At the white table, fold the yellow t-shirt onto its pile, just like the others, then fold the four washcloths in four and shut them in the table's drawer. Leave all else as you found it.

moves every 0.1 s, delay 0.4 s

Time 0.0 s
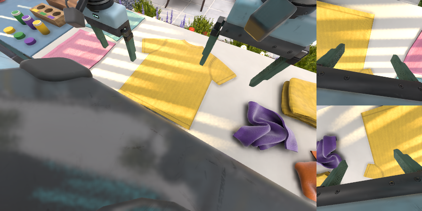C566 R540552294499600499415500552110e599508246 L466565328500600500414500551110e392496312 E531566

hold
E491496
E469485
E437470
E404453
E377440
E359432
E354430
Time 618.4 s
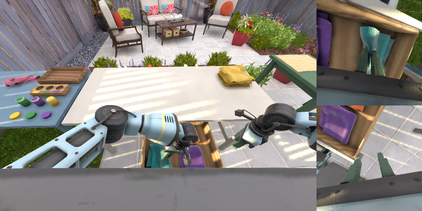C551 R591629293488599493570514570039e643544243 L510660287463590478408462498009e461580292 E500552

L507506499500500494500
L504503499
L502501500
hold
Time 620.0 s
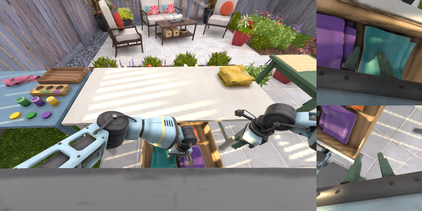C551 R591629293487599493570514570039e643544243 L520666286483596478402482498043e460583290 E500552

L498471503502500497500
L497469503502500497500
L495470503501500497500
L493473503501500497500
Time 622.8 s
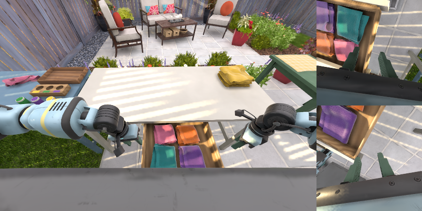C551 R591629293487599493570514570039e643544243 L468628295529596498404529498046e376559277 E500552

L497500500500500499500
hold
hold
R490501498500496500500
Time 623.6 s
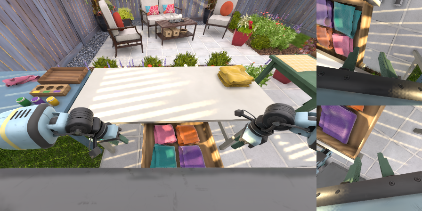C551 R590629293488599493570514570039e643544244 L456628295538593501407538498046e367558265 E500552

R457507486500484499500
R460508485500484499500e477504540
R461508484501484499497e475504539
R464508483501485499500e473507536
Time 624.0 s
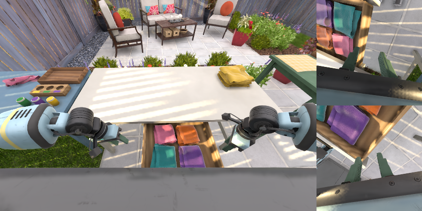C551 R575632289491599491555512582036e637545258 L456628295538593501407538498046e367558265 E500552

R466509482500485499500
R468510481500487499500
R469509479501489500500
R469510475501491500500
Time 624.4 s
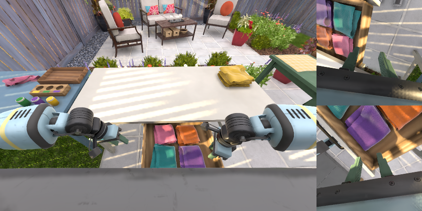C552 R557635283495599490534511593033e626547275 L456628295538593501407538498046e367557265 E500552

R469510472501492500500
R470511470501492500500e462522520
R473511470501493500500e462523516
R478512472501493500500e466524511
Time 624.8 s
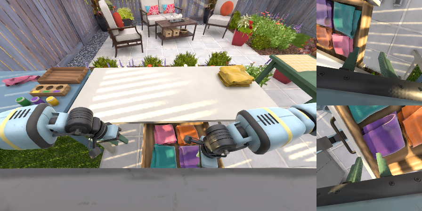C551 R543639274498600491516509598033e612554287 L456627295538593501407538498046e367557265 E500552

R484514476501493501500e472523506
R491515482503494501500
R497516487505497500497
R501518491507499500500
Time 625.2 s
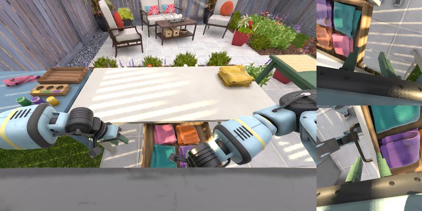C551 R531644261500600492505508600033e596565295 L456628295538593501407538498046e367558265 E500551

R502519494508500500500
R503516496507500501500
R504512498505500501500
R503507500
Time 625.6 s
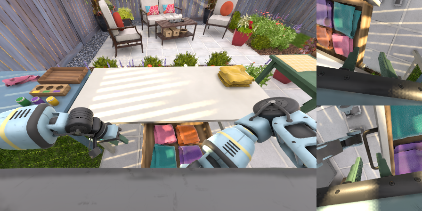C551 R527651254500600498498502600030e589574294 L456628295538593501407538498046e367557265 E500552

hold
hold
hold
R501503500501500500500
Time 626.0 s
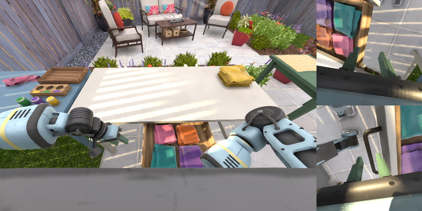C551 R529657252499600507498493600030e589579292 L456628295538593501407538498046e367557265 E500552

R502507501502500500500
R503511501502500500500
R504514502503500500500e499505497
R505515502504500500500
R505514502503500500500
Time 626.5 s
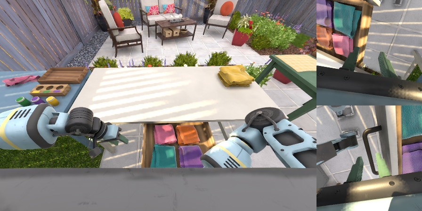C551 R529658252499600508498492600030e589580291 L456628295538593501407538498046e367557265 E500552

R504512501502500500500
R503508501502500500500e505509493
R501504500e505507494
hold
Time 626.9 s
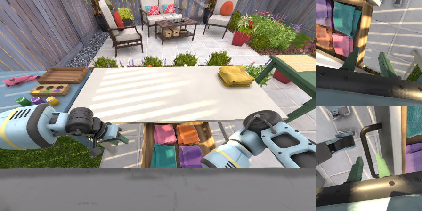C551 R531664253499599513498487599030e589583289 L456628295538593501407538498046e367558265 E500552

R500500501
R500500500500500500470
hold
hold
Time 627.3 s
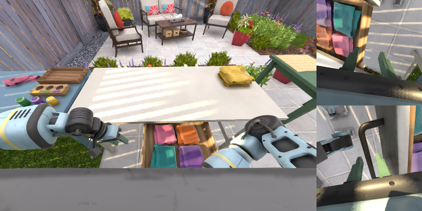C551 R532667253499599515497485599030e591585287 L456628295538593501407538498046e367557265 E500552

R500500500
hold
hold
hold
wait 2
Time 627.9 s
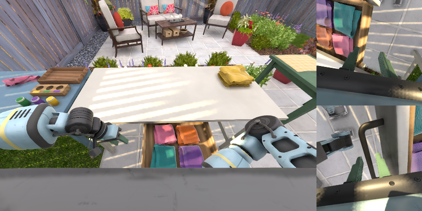C551 R532667253499599515497485599018e591585287 L456628295538593501407538498046e367557265 E500552

hold
R500500502501501500500
R500500505
R500500511502501500500
R500500518503501500500
R499500526505501500500
R499500529506501500500
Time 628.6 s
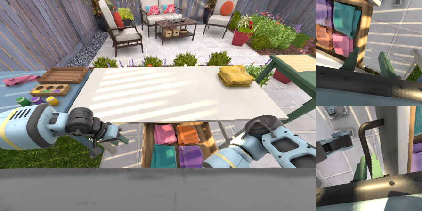C551 R532667253499599515497485599012e591585287 L456628295538593501407538498046e367558265 E500552

R499500532506501500500
R499500534506501500500e501488506
R499500536507502500500e500488506
R499500537507502500500e501489505
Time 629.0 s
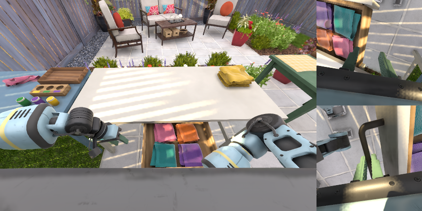C551 R532667259499599517496483599012e592583289 L456627295538593501407538498046e367557265 E500552

R499500536507501500500e501491504
R499500537507501500500e501492504
R499500537507501500500e500493504
R499500538508501500500e500493504
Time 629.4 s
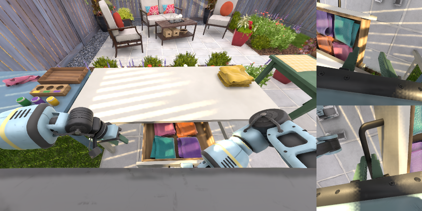C551 R532667270499597522496478597012e592578291 L456628295538593501407538498046e367558265 E500552

R499500537508501500500e499493503
R499500537508501500500e499494503
R499500537507501500500e499495503
R499500536507501500500e499495503
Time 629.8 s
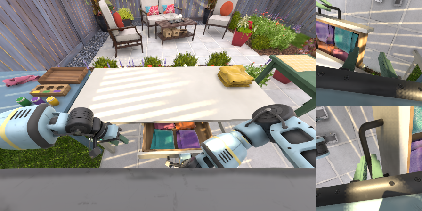C551 R531667282499596529496471596012e593575293 L456628295538593501407538498046e367558265 E500552

R499500537507501500500e498495503
R499500537507501500500e497495503
R499500537506501501500e497495503
R499500537506501501500
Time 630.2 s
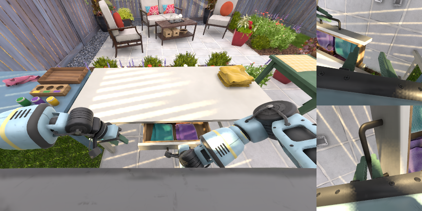C551 R531667294499593536496464593012e592572294 L456628295538593501407538498046e367557265 E500552

R499500536506501500500
R499500535506501500500
R499500533506501500500
R499500529505501500500
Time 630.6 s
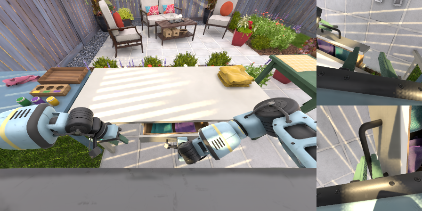C551 R531667307498591542497458591012e591570295 L456628295538593501407538498046e367558265 E500552

R499499526504501500500
R499499523
R499499522503501501500e495497503
R499499521
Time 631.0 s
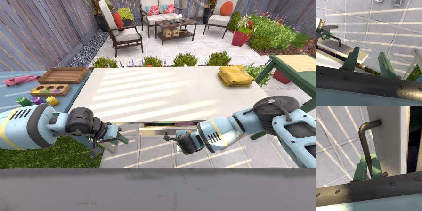C551 R530667318498588547497453588012e590570296 L456628295538593501407538498046e367558265 E500552

R499499520
R499499518502501500500
R500499517
R500499515
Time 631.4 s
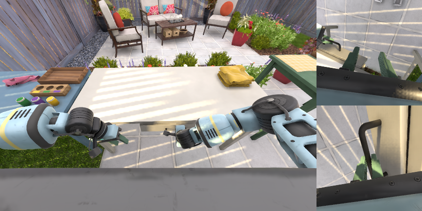C551 R530667325498587549497451587012e589568297 L456628295538593501407538498046e367558265 E500552

R500499513
R500499512
hold
hold
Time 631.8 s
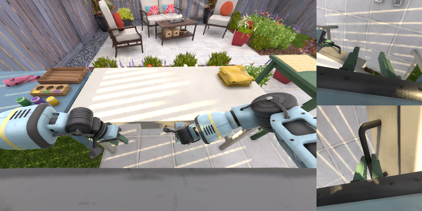C551 R530667329498587549497451587012e588568297 L456628295538593501407538498046e367558265 E500552

R500499507503501500505
R500499503503501500510
R500499502502501501506
R500502497500501501508
R500500498500500500500
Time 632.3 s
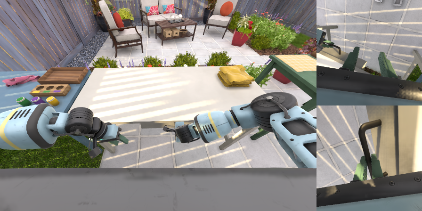C551 R530667329498588548497452588012e588568297 L456628295538593501407538498046e367558265 E500552

hold
hold
hold
hold
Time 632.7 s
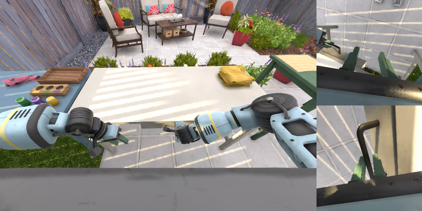C551 R530667329498587550498450587024e588568297 L456628295538593501407538498046e367558265 E500552

R500498499
R500490494
R501482490
R501478487e507486501
R501477486500500500506e507484502
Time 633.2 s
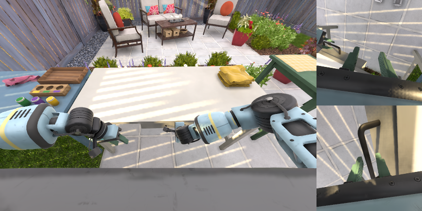C551 R530667328498587550498450587030e588568297 L456628295538593501407538498046e367558265 E500552

R502477485498500500500
R504478483494500501510
R509476484492500501500
R515477482491500501506
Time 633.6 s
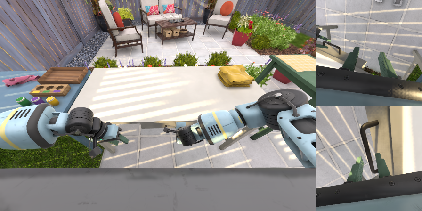C551 R530658323498587550498450587032e592563297 L456628295538593501407538498046e367558265 E500551

R521477481490500502500e532482485
R527476481490500502506e539484479
R532476481490500501500e540482475
R536476480490500501506e543486467
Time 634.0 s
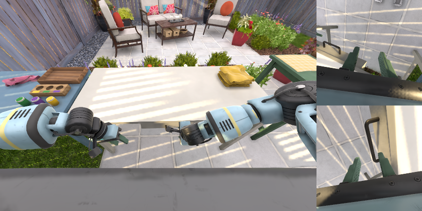C551 R534648316497591541498459591048e599554295 L456628295538593501407538498046e367557265 E500552

R539475480490500501500e545483461
R540478480490500501500
R525486487494500501500
R508496496
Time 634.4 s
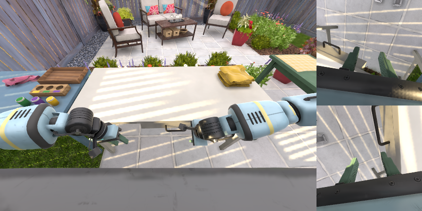C552 R547637307494596527499473596060e618547284 L456628295538593501407538498046e367557265 E500552

hold
hold
hold
hold
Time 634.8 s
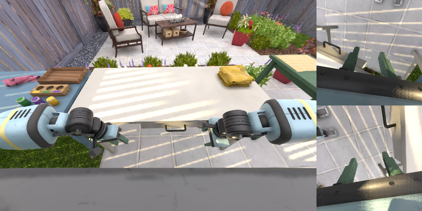C551 R558631301493598518500482598060e628543272 L456628295538593501407538498046e367558265 E500552

hold
hold
hold
hold
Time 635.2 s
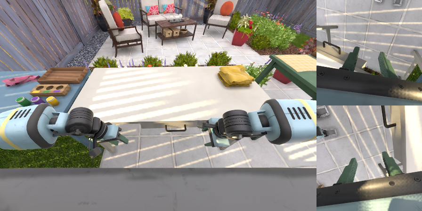C551 R558631302493598518500482598060e628543273 L456628295538593501407538498046e367558265 E500552

hold
hold
hold
hold
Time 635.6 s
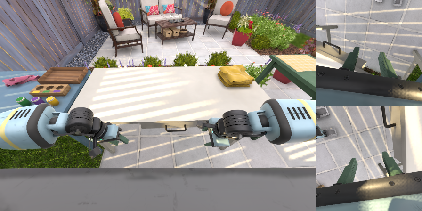C551 R558631302493598518500482598060e628543273 L456628295538593501407538498046e367557265 E500552

hold
hold
hold
hold
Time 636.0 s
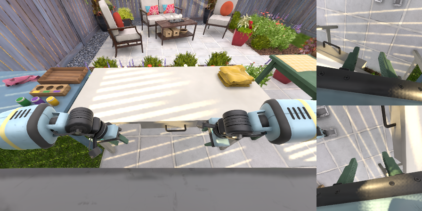C551 R558631302493598518500482598060e628543273 L456628295538593501407538498046e367557265 E500552

done
